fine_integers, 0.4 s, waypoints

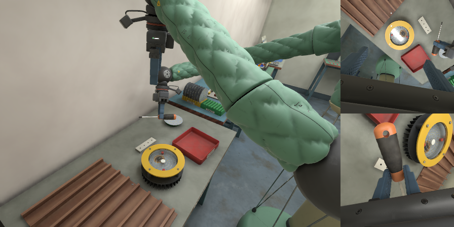R 866 -202 161, -3 52 -86, -23 83 51, 25. L 882 35 472, 0 0 -100, 0 -100 0, 110. Base. Camera 841 551 658, -2 -85 -53, -100 -3 9
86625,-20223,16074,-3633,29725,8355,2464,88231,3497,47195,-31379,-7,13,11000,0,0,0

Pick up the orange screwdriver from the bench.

84796,-17393,18129,-27,28929,11012,1883,88051,2976,46230,-31766,63,-15,10000,-5,-4,-2
